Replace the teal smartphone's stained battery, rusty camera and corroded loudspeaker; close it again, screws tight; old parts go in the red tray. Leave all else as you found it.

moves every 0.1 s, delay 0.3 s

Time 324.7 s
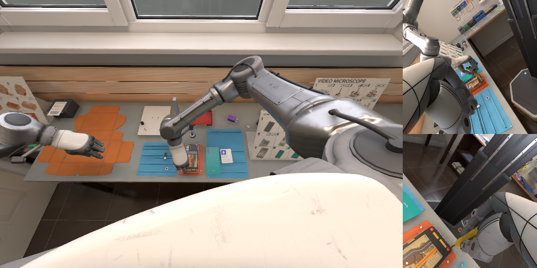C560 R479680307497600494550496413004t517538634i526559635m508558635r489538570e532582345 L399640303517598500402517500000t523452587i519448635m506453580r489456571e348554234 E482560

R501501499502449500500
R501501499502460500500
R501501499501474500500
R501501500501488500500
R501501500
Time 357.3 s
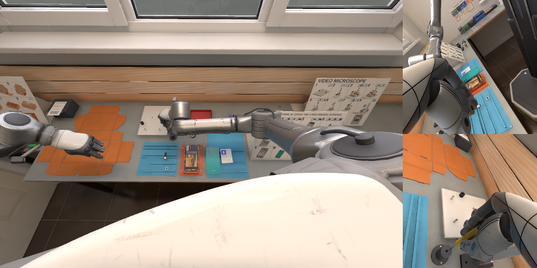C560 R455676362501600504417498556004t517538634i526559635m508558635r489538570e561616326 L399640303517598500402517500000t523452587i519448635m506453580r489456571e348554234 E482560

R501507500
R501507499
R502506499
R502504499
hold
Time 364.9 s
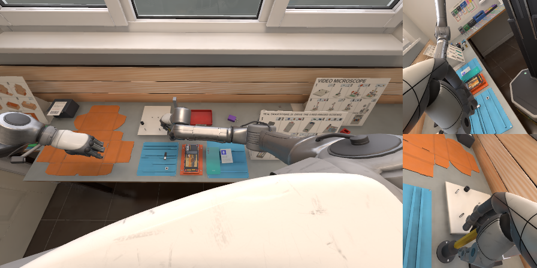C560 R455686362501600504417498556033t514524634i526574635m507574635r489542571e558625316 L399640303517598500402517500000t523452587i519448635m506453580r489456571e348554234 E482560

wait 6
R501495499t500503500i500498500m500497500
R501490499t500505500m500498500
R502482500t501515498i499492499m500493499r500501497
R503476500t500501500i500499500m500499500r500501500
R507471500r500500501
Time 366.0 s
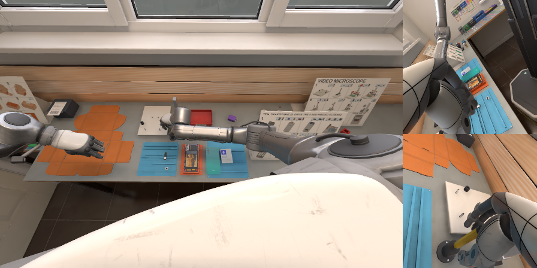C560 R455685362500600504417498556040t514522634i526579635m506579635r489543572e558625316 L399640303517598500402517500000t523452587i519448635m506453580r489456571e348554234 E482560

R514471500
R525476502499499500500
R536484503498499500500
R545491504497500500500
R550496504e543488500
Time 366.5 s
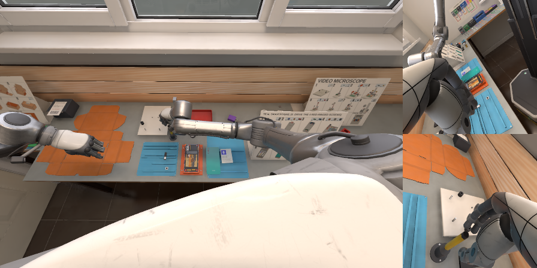C560 R458672363500600504417498556036t514525634i526577635m506577635r489543572e566621320 L399640303518598500402518500000t523452587i519448635m506453580r489456571e348554234 E482560

R546499504498500500500e540487499
R538499503
R527500502499500500500
R517499501
R508499500
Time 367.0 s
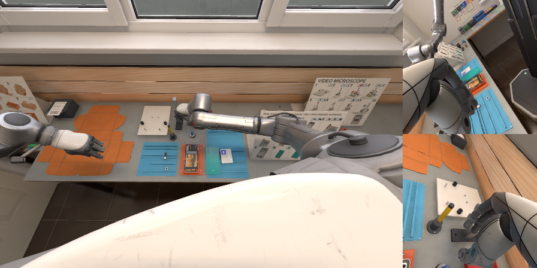C560 R480669365500600501417499556036t514524634i526577635m506577635r489543572e586616319 L399640303517598500402517500000t523452587i519448635m506453580r489456571e347554234 E482560

hold
R501500499
hold
hold
R501504499e499504502 L502503499e500506502
R501511499e499511502 L501511499e500514502
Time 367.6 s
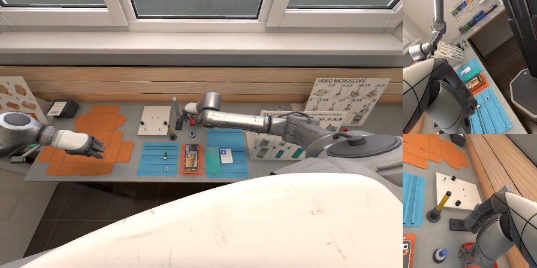C560 R486669365500600500417500556036t514524634i526577635m506577635r489543572e590615319 L399640303517598500402517500000t523452587i519448635m506453580r489456571e347554234 E482560

R502520500e499519501 L501520499e501521503
R501525500e498523500 L501525500e501525504
R501526499e498524499 L501526500e501527503
R501523499e498522500 L501523499e501525502
R501520499e499521501 L502519499e500522502
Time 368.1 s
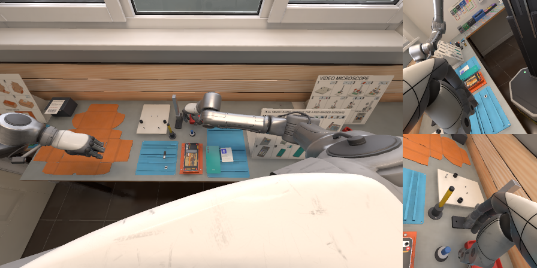C560 R486670366500600500417500556036t514524634i526577635m506577635r489543572e589615319 L399641303517598500402517500000t523452587i519448635m506453580r489456571e348554235 E482560

R501520499e499521501 L502520499e500522502
R501518500e499520502 L501519499e500522502
R501513500e500518503 L501513499e500518501
hold
hold
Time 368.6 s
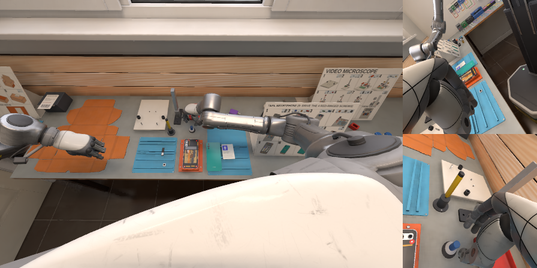C560 R486671365500600500417500556036t514524634i526577635m506577635r489543572e589615318 L399642303517598500402517500000t523452587i519448635m506453580r489456571e347555235 E482560

hold
hold
hold
R500502500
R500505500
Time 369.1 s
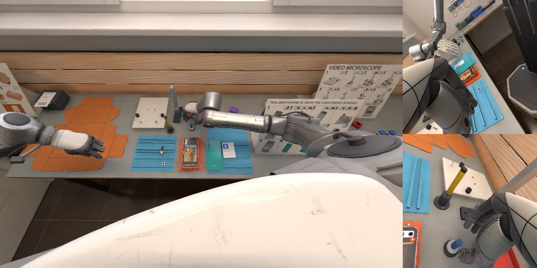C560 R486669366500600501417500556036t514524634i526577635m506577635r489543572e589614319 L399640303517598500402517500000t523452587i519448635m506453580r489456571e347554234 E482560

R500509500
R500513500
R500515501
R500517501
R500514500
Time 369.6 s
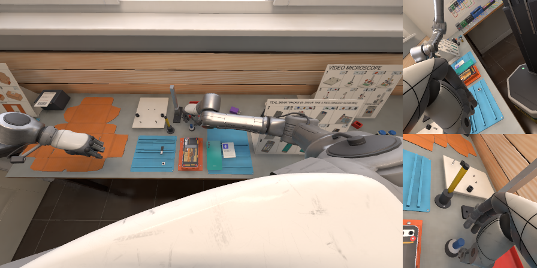C560 R486673366500600500417500556036t514524634i526577635m506577635r489543572e588616318 L399640303517598500402517500000t523452587i519448635m506453580r489456571e347554234 E482560

R501511499
R501507499
R501504499
hold
hold
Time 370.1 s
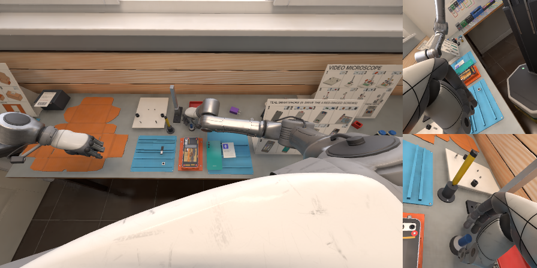C560 R486679366500600500417500556036t514524634i526577635m506577635r489543572e587618316 L399640303517598500402517500000t523452587i519448635m506453580r489456571e347554234 E482560

hold
Rt500502500i500497500m500497500
Rt501504500i500495500m500496500
Ri500495500m500496500
Rt500503500i500495500m500496500
R501500500t500503500i500495500m500496500
Ri500495500m500496500
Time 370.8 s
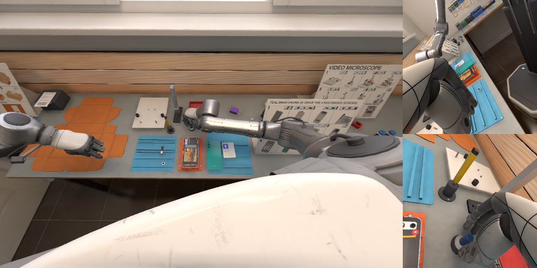C560 R485680366500600500417500556029t515528634i526573635m506573635r489543572e586619316 L399640303517598500402517500000t523452587i519448635m506453580r489456571e347554234 E482560

Rt500503500i500495500m500496500
R501499499t500503500i500495500m500496500
Rt500503500i500495500m500496500
Rt500503500i500495500m500495500
Rt500503500m500495500
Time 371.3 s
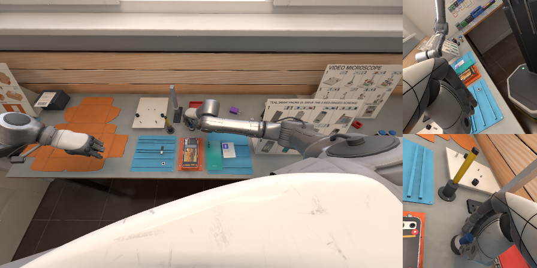C560 R485680366500600500417500556018t515532634i526565636m506567635r489543572e586619316 L399640303517598500402517500000t523452587i519448635m506453580r489456571e347554234 E482560

Rt501503500m500495500
Rt501504500
Rt500504499i499497499m500498499r500500499
Rt501514495i498492497m500494496r500500497
Rt502524491i497487495m499489494
Rt502526490i497486495m499488494r500500497
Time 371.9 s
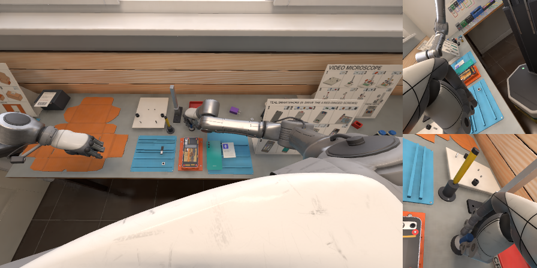C560 R485680366500600500417500556010t516535634i526561636m506561636r489543572e586619316 L399640303517598500402517500000t523452587i519448635m506453580r489456571e347554234 E482560

Rt502521492i497488495m500489495r500500497
Rt501516494i498490496m500492496r500500497
Rt501516494r500500497
Rt501516494r500501497
Rt500516495m500493497r500501497
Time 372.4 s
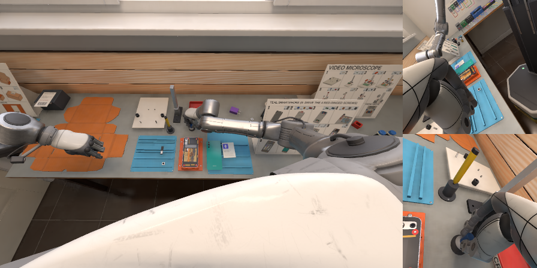C560 R485680366500600500417500556005t517538633i525559635m507559634r489543567e586619316 L399640303517598500402517500000t523452587i519448635m506453580r489456571e347554234 E482560

Rt500516495r500501497
Rr499498502
hold
hold
Rm499492496r500498502
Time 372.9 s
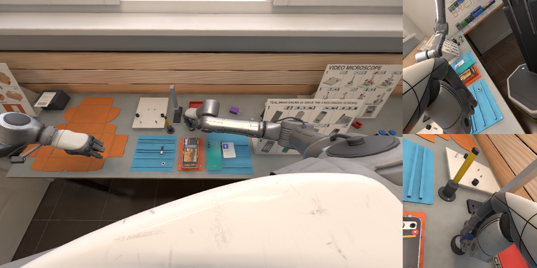C560 R485680366500600500417500556004t517538633i526558635m507559634r489545562e586619316 L399640303517598500402517500000t523452587i519448635m506453580r489456571e347554234 E482560

Rr501498502
Rr501498502
hold
hold
hold
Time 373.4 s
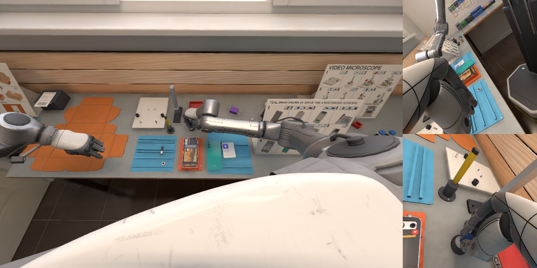C560 R485680366500600500417500556004t517538633i526558635m506559634r489540567e586619316 L399640303517598500402517500000t523452587i519448635m506453580r489456571e347554234 E482560

hold
R501496499 L507501501
R501491499 L514504502500500499500
R501484499 L525508505
R501479498499499500500 L536512507500500498500
R502477494499497500500 L546516510500500498500
R502477489500494501500 L552518511500500497500
R502483481499489501500 L554519511501500497500
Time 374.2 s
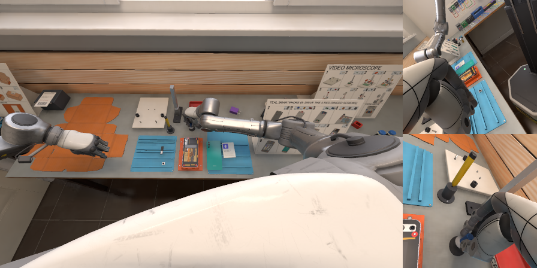C560 R485677366500600501417500556004t517538633i526558635m506559634r489540568e587618317 L404642304518598500402518500000t523452587i519448635m506453580r489456571e348556237 E482560

R503489474499485501500 L554519511501500497500
R504494468499483501500 L554519511501500497500
R503496465499481502500 L554519511501500497500
R503497465498480502500 L554519511501500497500
R503497466498481502500 L554519512501500497500
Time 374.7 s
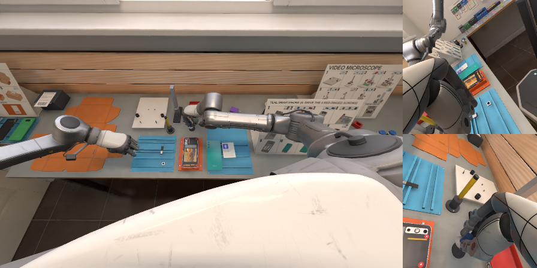C560 R486668359499600500410499543004t517538633i526558635m506559634r489540568e593612320 L430652310523597499403523500000t523452587i519448635m506453580r489456571e353569250 E482560

R503497469499483502500 L553519512501500497500
R503498473499485501500 L552519510501500497500
R502498480499489501500 L547519508
R501499487499493501500 L541519506501499499500
R500499493499497500500 L532517503
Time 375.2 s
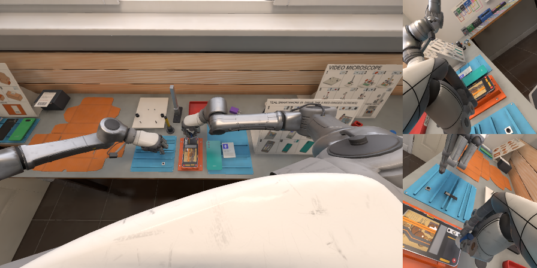C560 R487666340496600498400496509004t517538633i526558635m506559634r489540568e599604322 L461663317529596499404529501000t523452587i519448635m506453580r489456571e369587269 E482560

L523515500
R499499499499500500500 L514510500
L507506499
L503502499500500499500
hold
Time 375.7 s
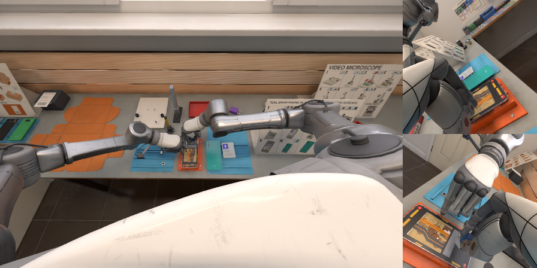C560 R488666335496600497400496500004t517538633i526558635m506559634r489540568e600603323 L477672320530595500405530500000t523452587i519448635m506453580r489456571e378595275 E482560

hold
hold
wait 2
R499499498
hold
hold
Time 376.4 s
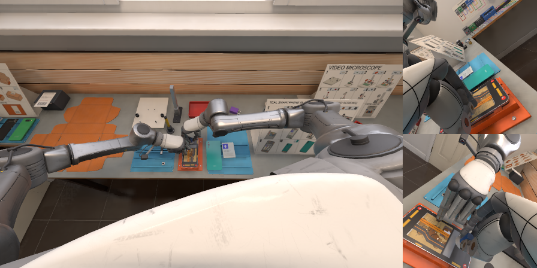C560 R487666336496600496400496500004t517538633i526558635m506559634r489540568e600603323 L480674320531595500405531500000t523452587i519448635m506453580r489456571e380597276 E482560

hold
R500502499 L500501499
R500505499501500500500 L499502499
R500509499 L499503498
R500512499 L499504499
R500512499 L500504499
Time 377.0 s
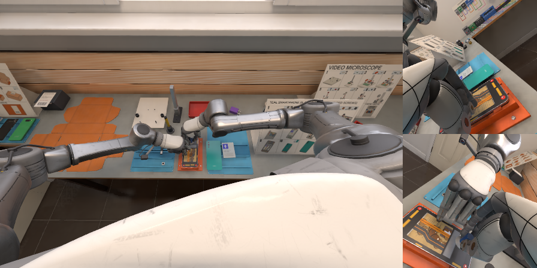C560 R487666335496600496400496500004t517538633i526558635m506559634r489540568e599603323 L479674320531595500405531500000t523452587i519448635m506453580r489456571e380597275 E482560

R500511499501500500500 L500502499
R500507499 L500501499
R500504499
hold
hold
